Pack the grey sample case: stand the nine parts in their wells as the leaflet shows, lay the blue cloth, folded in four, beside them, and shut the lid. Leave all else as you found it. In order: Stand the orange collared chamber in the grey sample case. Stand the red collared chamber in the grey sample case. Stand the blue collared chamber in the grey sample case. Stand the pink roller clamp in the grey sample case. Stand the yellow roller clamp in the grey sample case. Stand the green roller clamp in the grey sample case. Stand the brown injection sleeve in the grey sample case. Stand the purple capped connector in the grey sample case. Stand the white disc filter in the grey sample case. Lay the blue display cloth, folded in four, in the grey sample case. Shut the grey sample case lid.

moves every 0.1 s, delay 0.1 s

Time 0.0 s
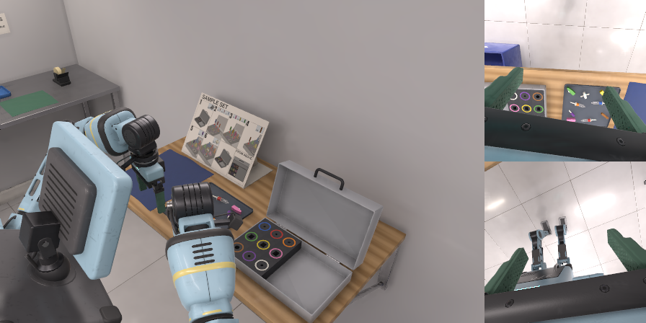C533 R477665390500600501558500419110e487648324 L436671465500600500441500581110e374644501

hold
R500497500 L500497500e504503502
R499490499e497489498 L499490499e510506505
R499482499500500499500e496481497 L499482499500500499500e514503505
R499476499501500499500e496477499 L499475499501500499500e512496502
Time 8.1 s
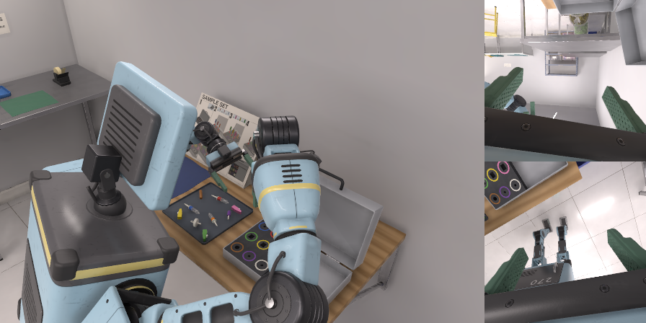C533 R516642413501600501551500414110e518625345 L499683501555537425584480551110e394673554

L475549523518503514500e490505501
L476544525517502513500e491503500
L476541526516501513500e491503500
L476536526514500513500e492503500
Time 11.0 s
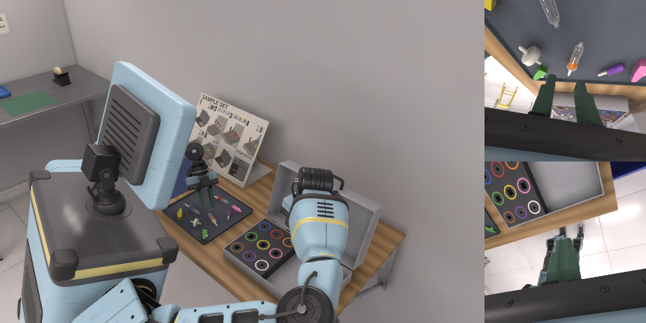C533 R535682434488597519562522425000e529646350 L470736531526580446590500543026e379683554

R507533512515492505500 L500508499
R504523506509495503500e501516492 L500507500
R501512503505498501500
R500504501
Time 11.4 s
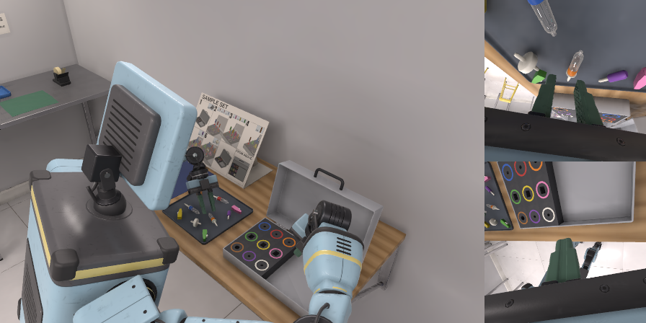C533 R539697440477590536568542440000e531659347 L470740531527578443590501543026e379685553

hold
R501500500500500500500
hold
R500500500 L500501500500499499500
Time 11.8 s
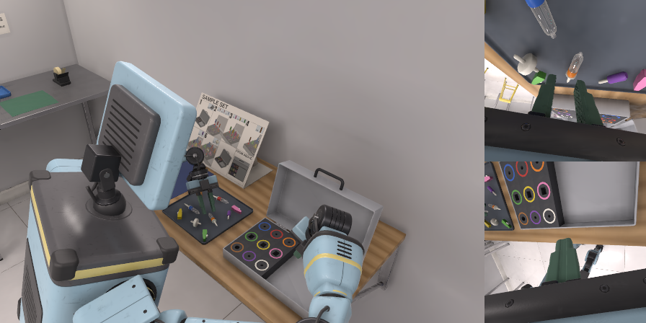C533 R539699441476589538568543441000e531660346 L470740531527578443590501543026e380685553

L503508501
L506515503500499499500
L505517502
L502515501
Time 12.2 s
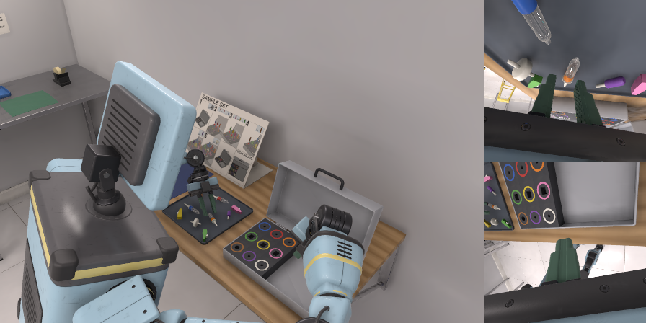C533 R539699440476589538568543442000e531660346 L471744531528578444589500545026e380686553

L501509500
hold
hold
hold
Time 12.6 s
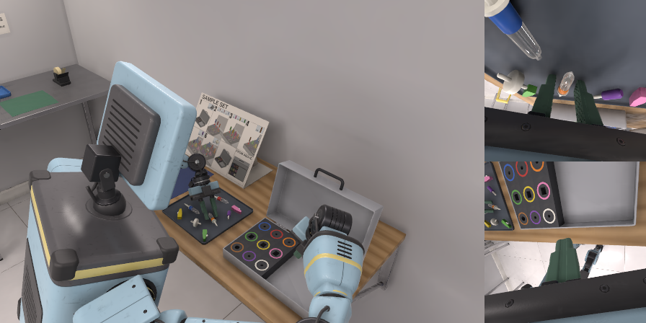C533 R539699441476589538568543442000e531660346 L472748532529577444589499545026e382688553

L500500500500500500474
hold
hold
hold
hold
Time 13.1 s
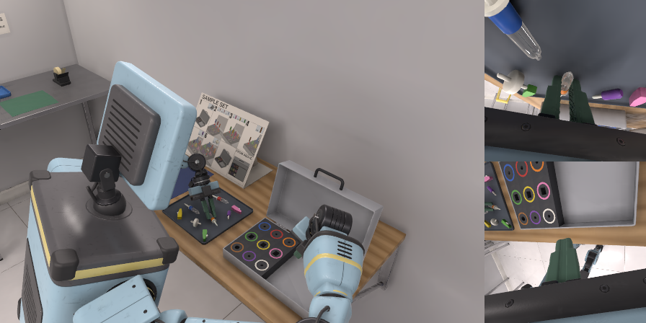C533 R539699441476589538568544441000e531660346 L472748532529577444589499545012e381688553

hold
L500491500
L503480498502501498500
L514474492510504492500
L527473486517508486500
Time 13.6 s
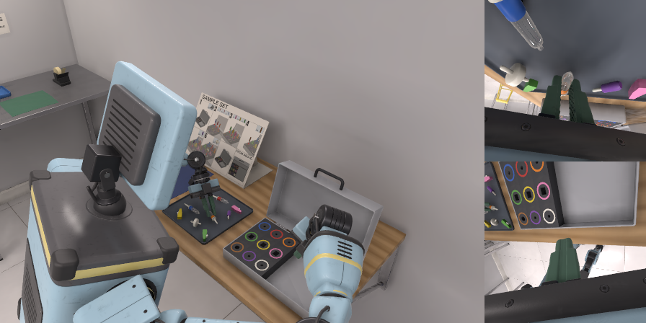C533 R539699441476589538568543441000e531660346 L472744531529578445590498544012e381686553

L536476481523511483500
L541480478527513482500
L542483477529514483500
L543484477530514484500
